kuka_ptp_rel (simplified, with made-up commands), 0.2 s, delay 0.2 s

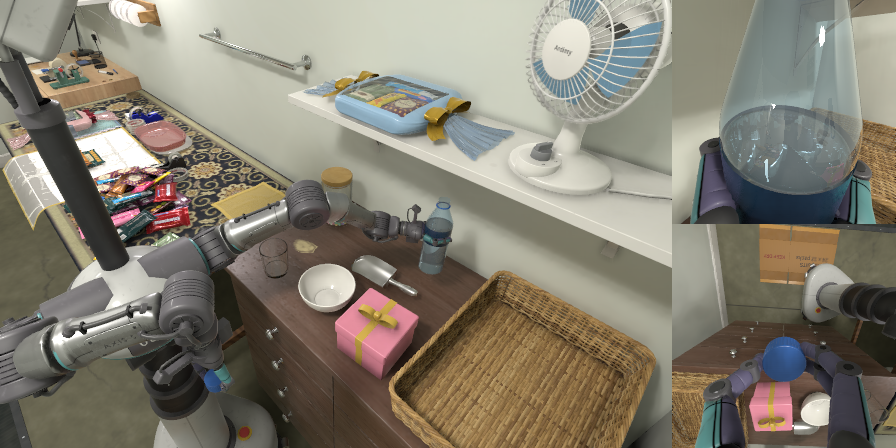R joints 129 -1 81 57 -51 -103 -128, 325 29 273, 0 -1 -100, -99 -15 0, 25, tips 0 -19 96, 8 17 96, -8 17 97. L joints 134 39 -53 76 149 -57 -52, 347 634 214, 83 55 2, 55 -83 0, 30, tips 0 22 94, 8 -20 95, -8 -20 95. Torso joints 227. Camera 665 -44 807, -56 54 -63, 69 72 0

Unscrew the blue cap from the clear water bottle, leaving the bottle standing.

R: PTP_REL {A1 0.08, A2 -0.13, A3 0.03, A4 -0.38, A5 0.03, A6 -0.23, A7 -0.16}
R: GRIP(9.9)
L: PTP_REL {A1 -4.04, A2 6.07, A3 8.42, A4 -7.68, A5 -0.08, A6 3.86, A7 -4.90}
L: GRIP(15.4)
SET_torso({t1 -1.1})
